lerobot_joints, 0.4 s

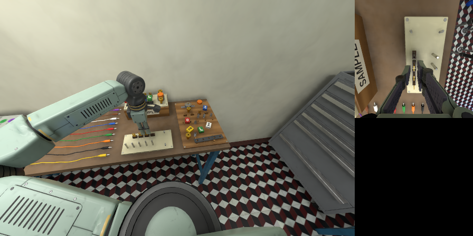R joints -79 103 80 124 74 91 43, 602 102 62, 0 0 -100, -100 -2 0, 16. Torso joints 595. Base. Head -7 47. Camera 235 -9 517, 68 -8 -73, -12 -99 0
{"j1.pos": -78.9, "j2.pos": 102.9, "j3.pos": 80.0, "j4.pos": 123.6, "j5.pos": 74.0, "j6.pos": 91.1, "j7.pos": 42.6, "grip.pos": 13, "t1.pos": 595.5, "forward.pos": 0.0, "left.pos": 0.0, "turn_left.pos": 0.0, "pan.pos": -6.8, "tilt.pos": 46.9}

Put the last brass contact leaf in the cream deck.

{"j1.pos": -68.0, "j2.pos": 105.6, "j3.pos": 80.0, "j4.pos": 119.9, "j5.pos": 71.7, "j6.pos": 90.7, "j7.pos": 35.2, "grip.pos": 13, "t1.pos": 595.4, "forward.pos": -0.1, "left.pos": 0.2, "turn_left.pos": 0.0, "pan.pos": -6.8, "tilt.pos": 46.8}
